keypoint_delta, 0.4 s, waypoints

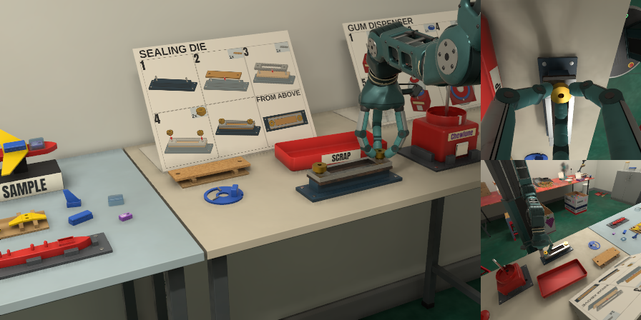R 279 449 1166, -2 99 -11, -10 -11 -99, 23, tips 0 -21 152, 18 10 152, -15 9 152. Base. Camera 517, -1 37 93, 100 4 0

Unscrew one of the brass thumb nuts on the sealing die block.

R503499500500499496496501505t500499500i501500500m499500500 B500500500
